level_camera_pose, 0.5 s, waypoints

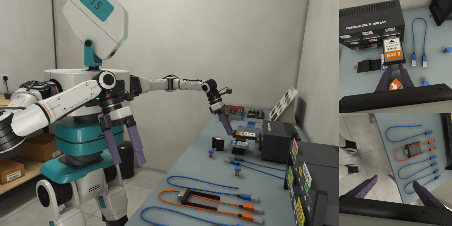R -118 329 759, 32 94 -13, 66 -31 -69, 128. L 325 369 1265, 45 88 -16, -33 0 -94, 29. Base. Camera 478, 1 22 98, 100 -4 0
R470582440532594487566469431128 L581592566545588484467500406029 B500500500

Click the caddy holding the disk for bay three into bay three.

L600592559546587484466500406000
